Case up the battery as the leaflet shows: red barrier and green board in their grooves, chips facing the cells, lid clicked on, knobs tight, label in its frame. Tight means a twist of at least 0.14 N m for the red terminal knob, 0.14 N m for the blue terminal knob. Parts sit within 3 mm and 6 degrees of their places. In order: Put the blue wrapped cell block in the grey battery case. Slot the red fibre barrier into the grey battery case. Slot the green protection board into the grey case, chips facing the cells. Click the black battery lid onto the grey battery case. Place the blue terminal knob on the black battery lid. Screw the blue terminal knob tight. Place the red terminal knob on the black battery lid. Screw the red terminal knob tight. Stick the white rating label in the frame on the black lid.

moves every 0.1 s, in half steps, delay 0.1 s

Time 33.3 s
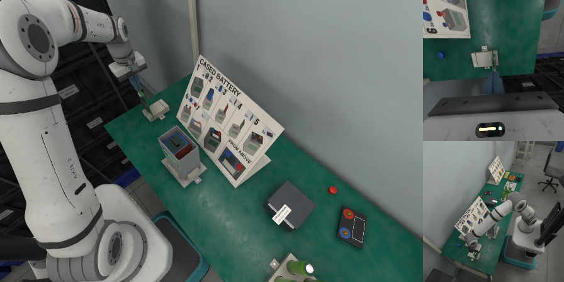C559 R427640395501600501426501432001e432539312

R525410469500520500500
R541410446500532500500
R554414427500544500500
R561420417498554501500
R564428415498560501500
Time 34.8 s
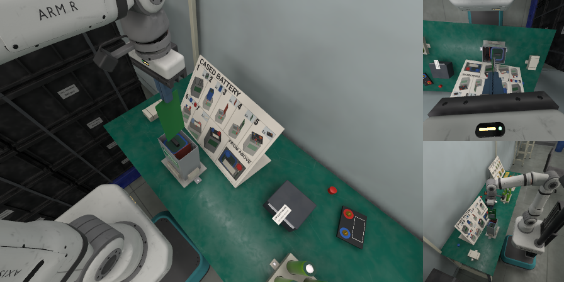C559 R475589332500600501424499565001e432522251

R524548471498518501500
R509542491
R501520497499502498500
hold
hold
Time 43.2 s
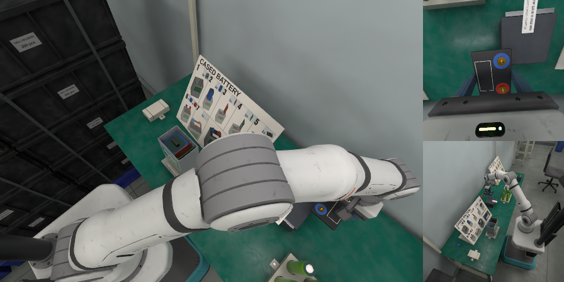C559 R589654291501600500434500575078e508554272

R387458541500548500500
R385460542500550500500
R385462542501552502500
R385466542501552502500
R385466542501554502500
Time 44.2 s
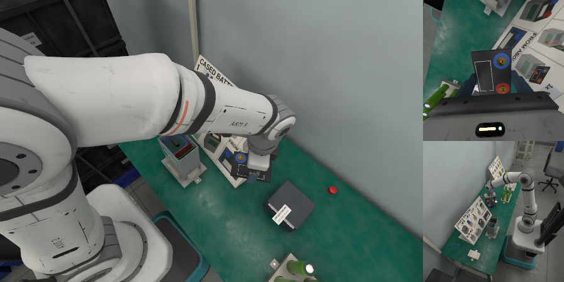C559 R526635313501600500523500597078e460526271

R384474545501546502500
R383476543501542502500
R381480544501536502500
R382486545501532502500
R389496542501528502500
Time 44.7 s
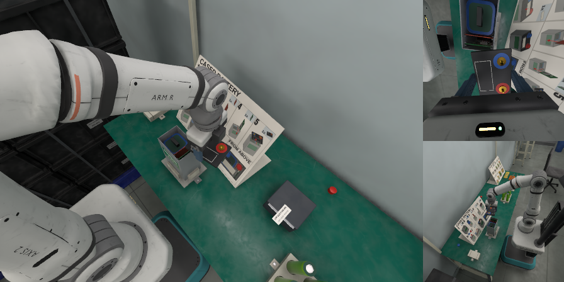C559 R494629324501600500559500580078e442522264

R403508538501522502500
R435524526501514502500
R469534514501508502500
R492524506
R499508503
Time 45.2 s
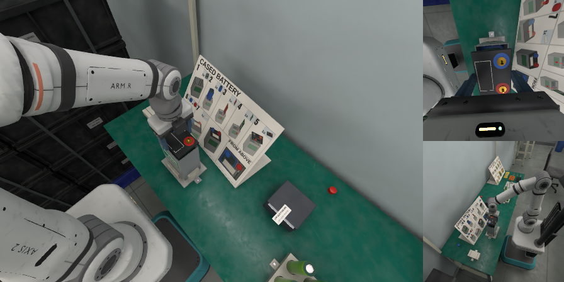C559 R473633332500600500573500569078e439522263

hold
hold
R496506506
R493512510
R494512507
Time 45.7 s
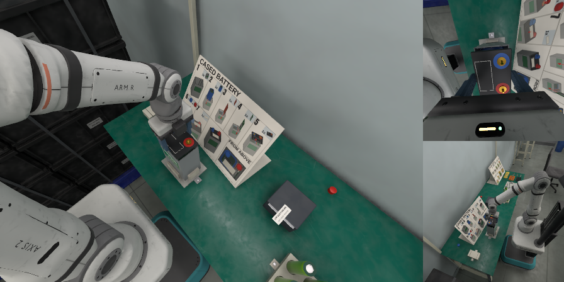C559 R473634333500600500573500568078e440522265

R498510501
R500512500
R500518500
R500520500
R500518500
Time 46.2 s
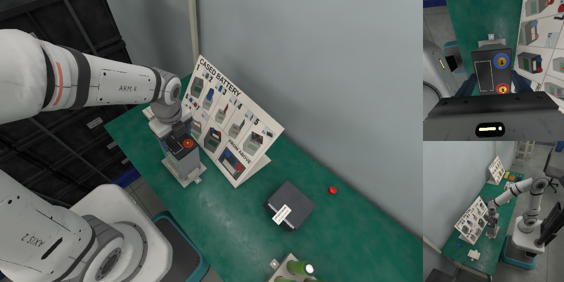C559 R472638334500600500573500568078e441522268

R500518500
hold
hold
R500510500
R500504500
R500500500
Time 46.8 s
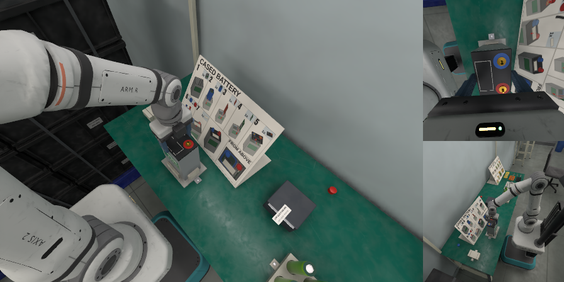C559 R472639334500600500573500568078e441522268

R500496500
hold
hold
R500496500500500500514
R500496500500500500512
hold
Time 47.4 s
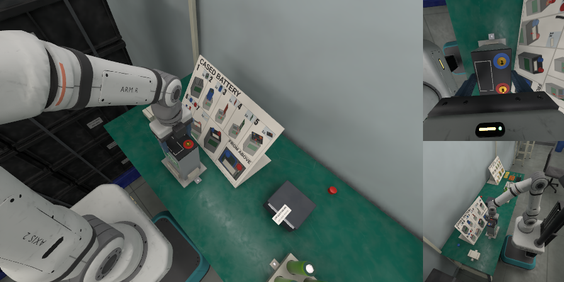C559 R472639334500600500573500568082e441522268

R500500500
R500490500
R500468500
R501456511
R501458530
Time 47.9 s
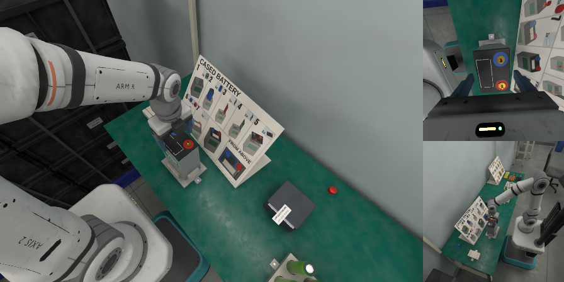C559 R472634334500600500573500568090e440522266

R502468561500502500500
R502474591
R503476611500502500500
R503476617500504500500
R503476617500504500500
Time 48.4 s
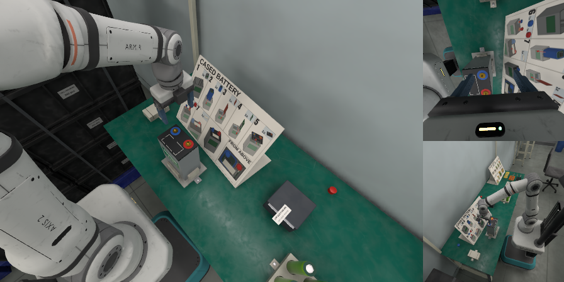C559 R473625356500600500574500567090e443524276

R502476618500504500500
R502476620500506500500
R504476619503506501500
R504476619503506501500
R502476620502506499500
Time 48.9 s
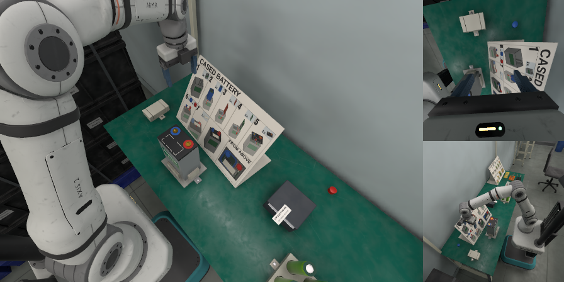C559 R474618388500600500577501563090e449533300

R503478616502504499500
R502478609502504499500
R502486596500506500500
R503502578
R503534558502504499500
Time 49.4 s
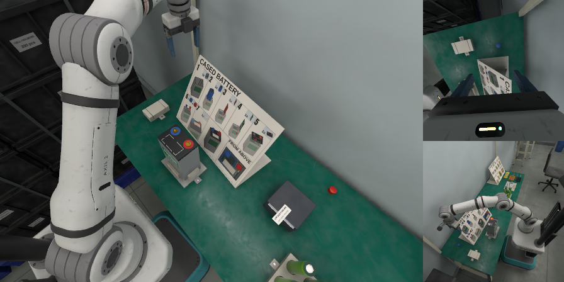C559 R474613417500600499580501559090e453552325

R501572541502504499500
R501600530503504501500
R500616520501504502500
R501618511500506500500
R501620506
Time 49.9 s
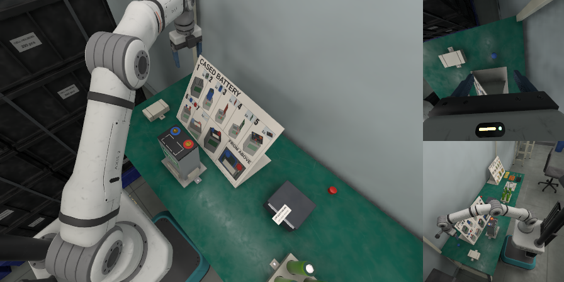C559 R474637427499600499583501556090e454565337

R500618504502504499500
R501612502
R500594500
R500572500
R500542500
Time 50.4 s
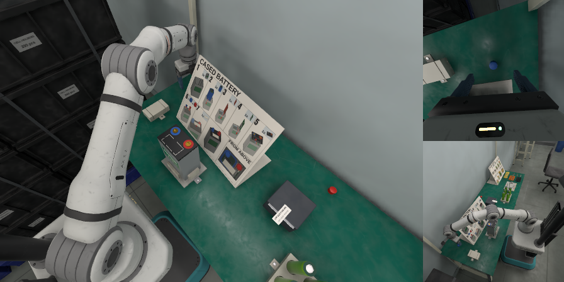C559 R474667428500600500584500554090e456575342

R500516500
R499502498500502500500
hold
hold
R498516501500488500460
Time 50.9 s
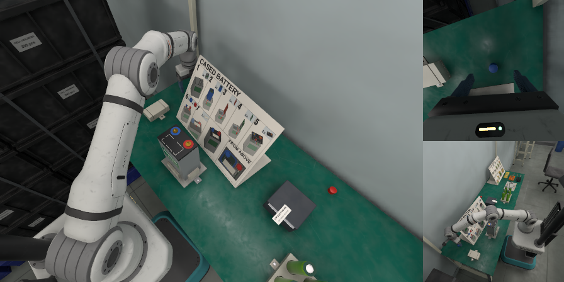C559 R474670428500600500585500553090e456577344

R497534499500478500460
R497542499500482500460
R500536500500492500460
R500534500
R500530500
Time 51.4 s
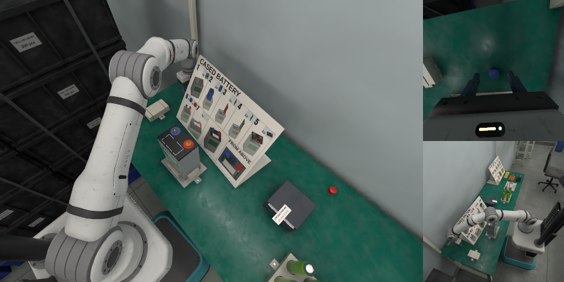C559 R474679428500600499578500563058e456581345

R499516498
R499504498
R500500500
hold
R500500500500500500460
hold
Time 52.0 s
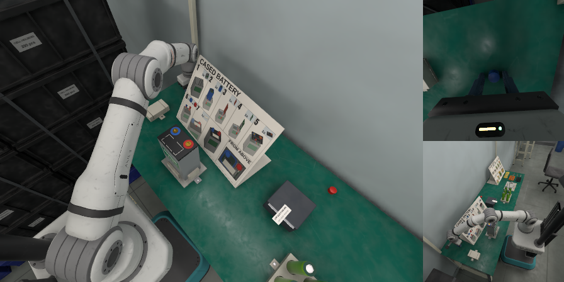C559 R474682428500600500578500563040e456583346

hold
hold
hold
hold
R500496500
R500472500
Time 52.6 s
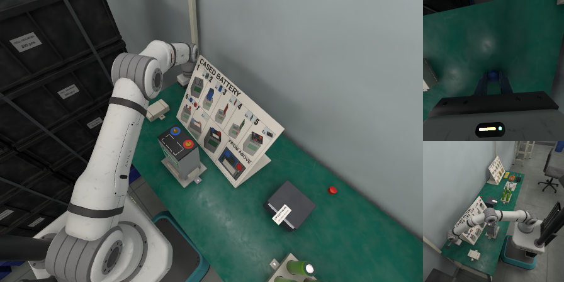C559 R474682428500600500578500563024e456583346

R500442500
R499414498
R500398500
R500390500
R500388500500496500500
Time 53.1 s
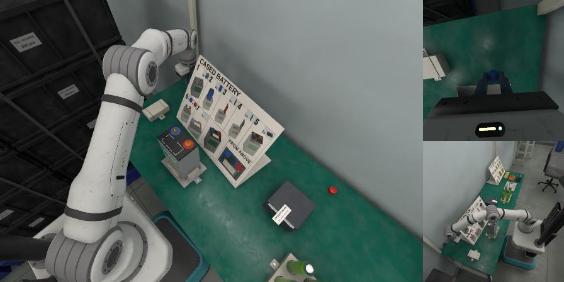C559 R474665428500600500578500563024e455575342

R500388496500484500500
R499394489500468500500
R500412476500448500500
R498434463498432501500
R497452455498424501500
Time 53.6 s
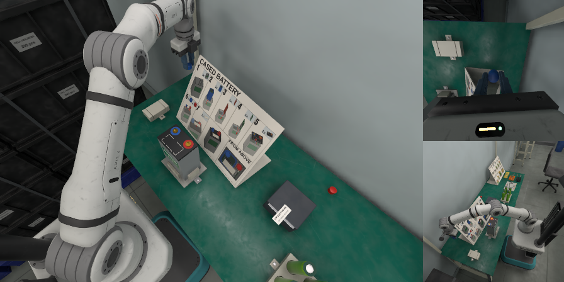C559 R474637425500600500560500580024e454563335

R498464453500422500500
R497472451500422500500
R496478453498422501500
R497484455498422501500
R498486457500422500500
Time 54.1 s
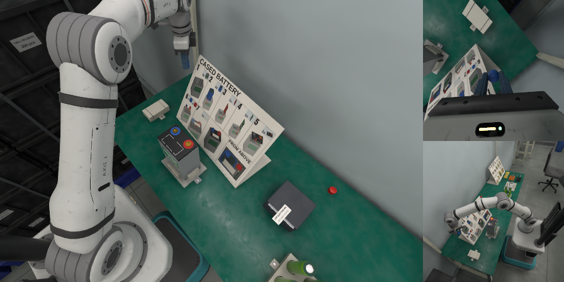C559 R473627412500600500491500600024e452550324

R497488455500422500500
R498490457500422500500
R499492459500422500500
R499492459499422498500
R498492457497422499500
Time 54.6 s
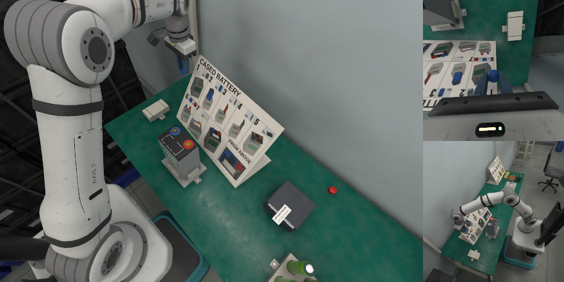C559 R473625401500600501426499567024e451541314

R497494460498422501500
R498496461500422500500
R497496460500422500500
R497496460500422500500
R499496461500422500500
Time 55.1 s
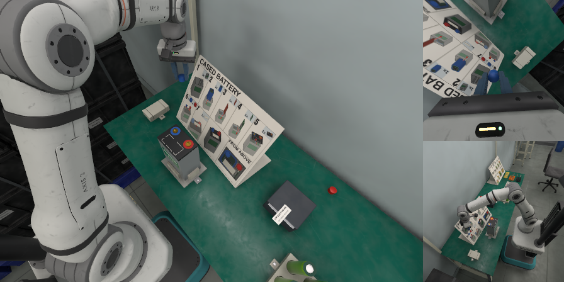C559 R472623389500600500400500500024e449535304

R499498459498422501500
R497498460498422501500
R497498460500422500500
R498498457500422500500
R500496456500422500500
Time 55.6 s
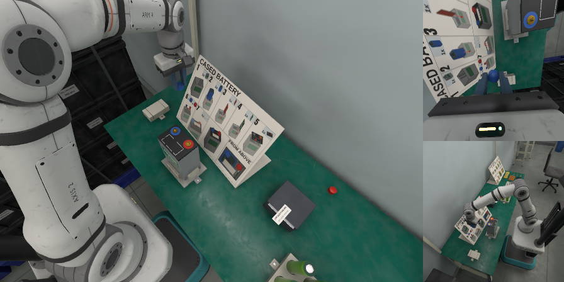C559 R471623379500600500426500432024e447530296

R498498457500422500500
R497500455500422500500
R496498453499422498500
R497498451499422498500
R498500448500422500500
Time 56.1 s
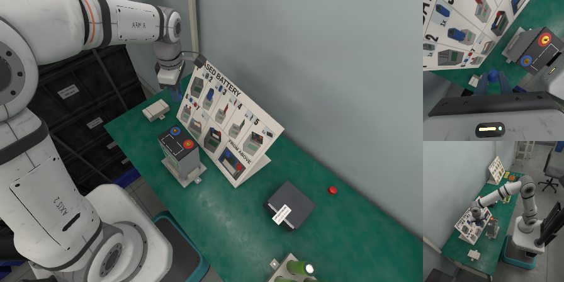C559 R471622366500600500492500400024e445526285

R498502444498422501500
R497504440498422501500
R496508434500424500500
R497512431500428500500
R496522449500448500500
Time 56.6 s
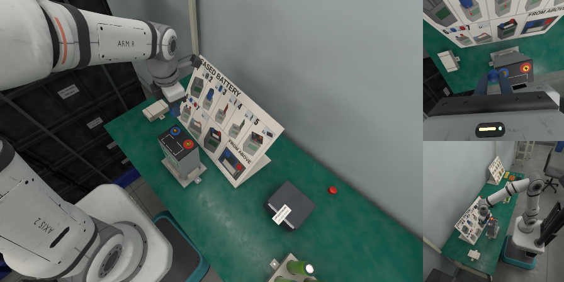C559 R470624350500600500561500421024e441523273

R497528475500470500500
R500520491498486501500
hold
hold
R500500500
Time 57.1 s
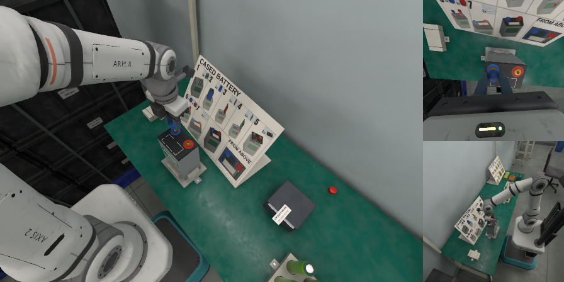C559 R470628343500600500580500440024e440522269

R500502500
R499508503
R499514503
R499518503
R500518500
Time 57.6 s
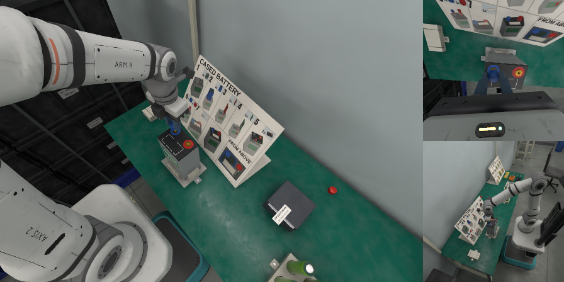C559 R470630343500600500580500440024e441523270

R500518500
R500516500502506499500
R500510500500544500500
R500508500500586500500
R500508500500606500500
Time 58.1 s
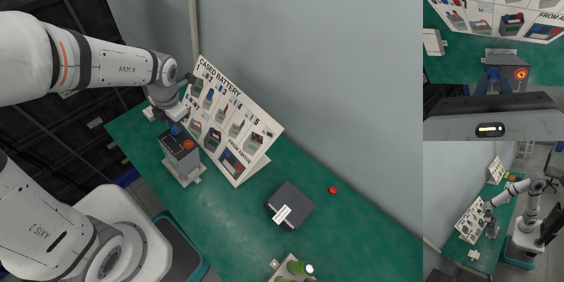C559 R470634343500600500571500430024e442523272

R500508500500610500500
R500508500500610500500
R500508500500610500500
R500508500500610500500
R500508500500610500500
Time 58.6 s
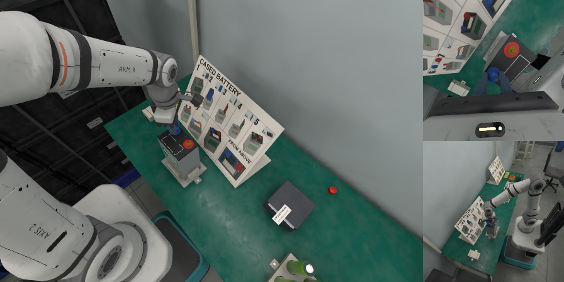C559 R470634343500600500478500402024e442523272

R500508500500610500500
R500508500500610500500
R498508501500610500500
R498508501500610500500
R498508501500610500500
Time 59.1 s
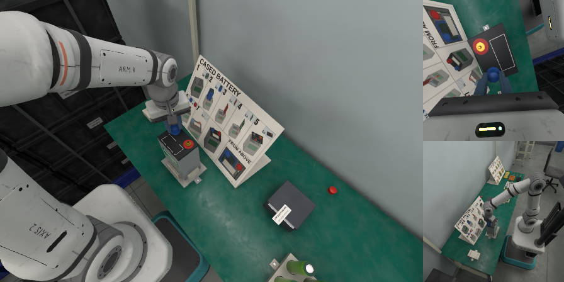C559 R470634343500600500405500468024e442523272

R498508501500610500500
R498508501500612500500
R498508501500612500500
R498508501500610500500
R498508501500610500500
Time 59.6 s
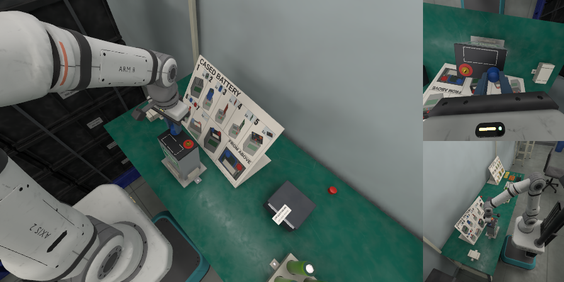C559 R470634343500600500424500565024e442523272

R498508501500610500500
R498508501500610500500
R498508501500610500500
R498508501500610500500
R500506500500610500500
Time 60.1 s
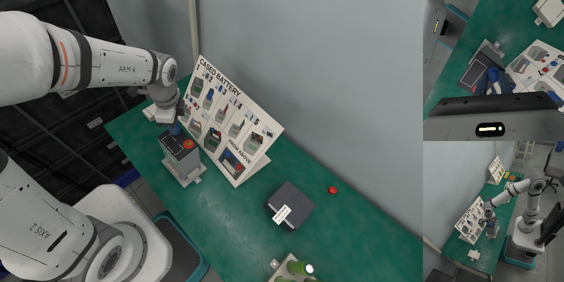C559 R470634343500600500517500599024e442523272

R500506500500610500500
R500506500500610500500
R500506500500610500500
R500506500500610500500
R500506500500602500500
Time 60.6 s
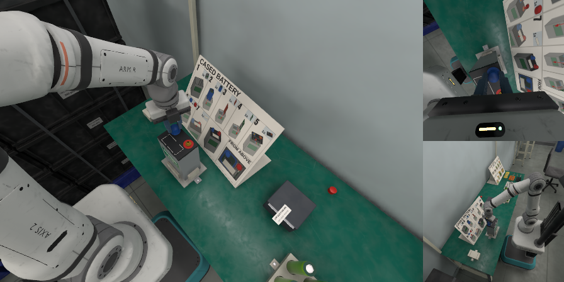C559 R470634343500600500593500537024e442523272

R500506500500564500500
R500506500500524500500
hold
hold
R500506500500500500515
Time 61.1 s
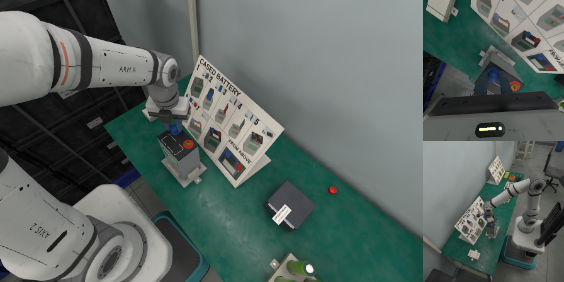C559 R470634343500600500599500489024e442523272

R500506500500500500509
hold
hold
R500500500500494500500
R500498500500456500500
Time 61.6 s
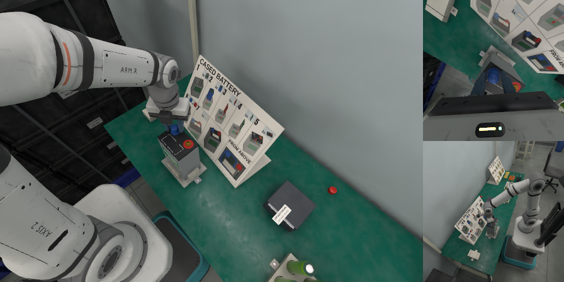C559 R470635343500600500599500489033e442523272

R500498500500414500500
R499496498500394500500
R499498498500392500500
R500498500500392500500
R500498500500390500500
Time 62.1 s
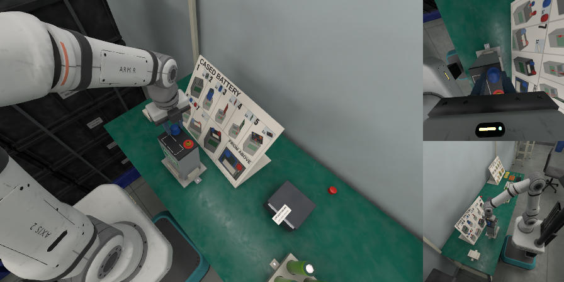C559 R470634343500600500575500567033e442523272

R500498500500390500500
R499498498500392500500
R500498500500392500500
R500500500498392501500
R500500500498392501500
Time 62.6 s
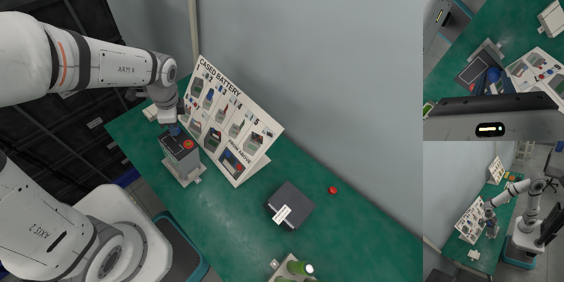C559 R470634343500600500481500598033e441523271

R500500500500392500500
R500500500500392500500
R500500500500392500500
R500500500500390500500
R499500498500390500500
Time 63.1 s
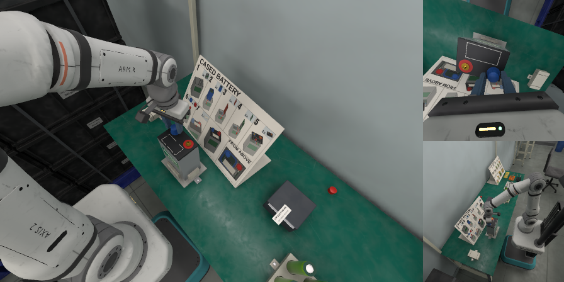C559 R470634343500600500406500535033e441523272

R500500500500392500500
R500500500500392500500
R500500500500392500500
R500500500500392500500
R500500500500392500500
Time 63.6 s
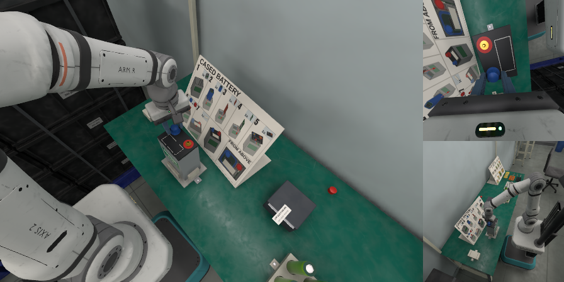C559 R469634343500600500422500437033e441523272

R500500500500392500500
R500500500500392500500
R500500500500390500500
R500500500500390500500
R502498499500392500500
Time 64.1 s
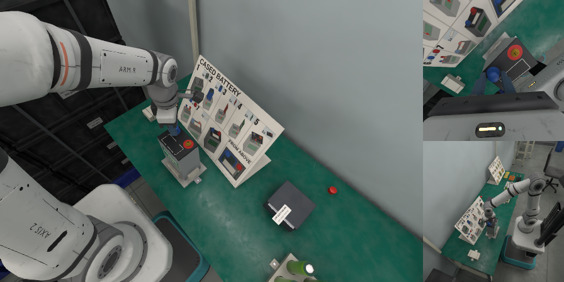C559 R469634343500600500514500401033e442523272

R500498500500392500500
R500500500500400500500
R500500500500438500500
R500500500500478500500
hold
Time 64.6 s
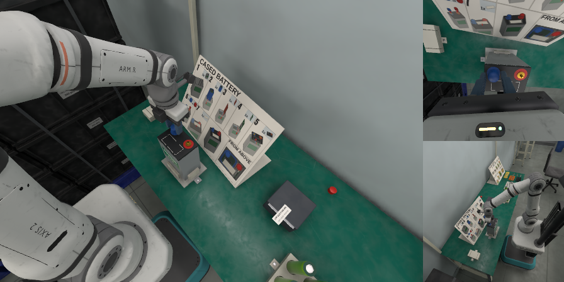C559 R470634343500600500580500440033e442523272

hold
R500500500500500500467
hold
hold
hold
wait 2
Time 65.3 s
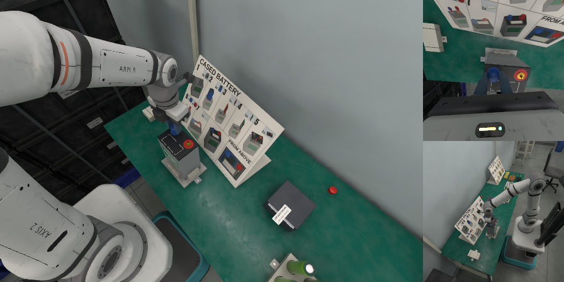C559 R470634343500600500580500440024e442523272

R500500500500508500500
R500500500500546500500
R500502500500586500500
R500502500500604500500
R500504500500608500500
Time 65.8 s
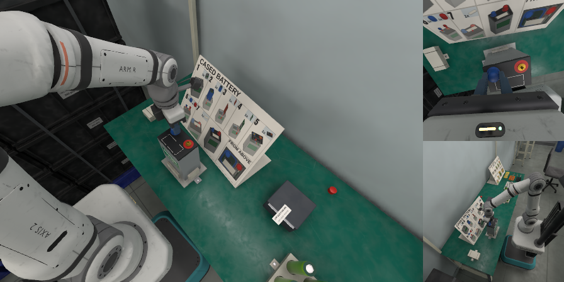C559 R470634343500600500547500412024e442523272

R499504498500610500500
R499506498500610500500
R499506498500608500500
R499506498500608500500
R499506498499608498500
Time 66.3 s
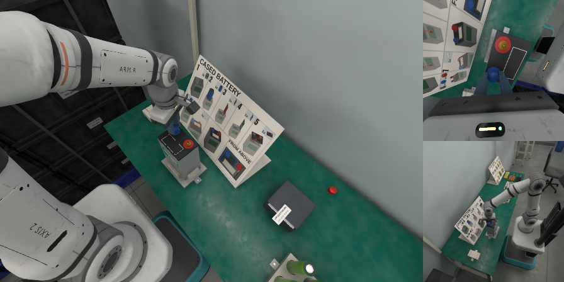C559 R470634343500600500449500414024e442523272

R499506498499610498500
R499506498500610500500
R499506498500608500500
R499506498500608500500
R499506498500608500500
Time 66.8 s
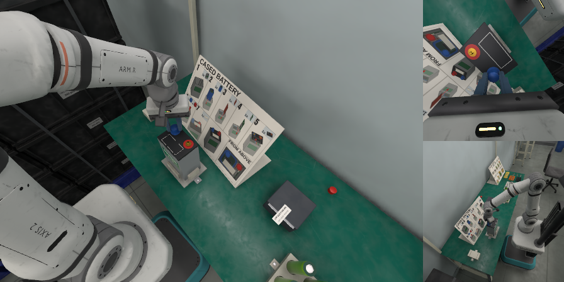C559 R470634343500600500400500499024e442523272

R499506498500608500500
R499506498500610500500
R499506498500610500500
R499506498500608500500
R499506498500608500500
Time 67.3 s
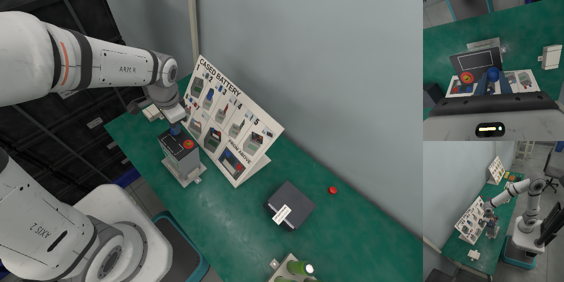C559 R470634343500600500448500585024e442523272

R499506498500610500500
R499506498500610500500
R499506498500608500500
R499506498500608500500
R499506498500608500500
